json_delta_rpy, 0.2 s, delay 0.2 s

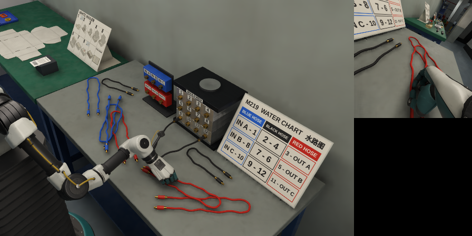R 409 -586 851, 28 -4 -96, -12 -99 0, 0, tips 17 35 105, 18 58 108, 6 43 74, -10 40 66, -22 39 60. Base. Camera -372 -1195 2010, 62 46 -64, 60 -80 1

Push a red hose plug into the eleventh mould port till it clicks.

{"arm": {"position": {"x": 9.9, "y": -0.2, "z": 12.6}, "thumb": {"thumb_x": 0.3, "thumb_y": 4.6, "thumb_z": -1.4}, "index": {"index_x": 0.7, "index_y": -4.9, "index_z": -2.0}, "middle": {"middle_x": 0.1, "middle_y": -0.9, "middle_z": -3.6}, "ring": {"ring_x": 0.0, "ring_y": -0.3, "ring_z": -4.1}, "little": {"little_x": -0.4, "little_y": 0.5, "little_z": -4.0}}}
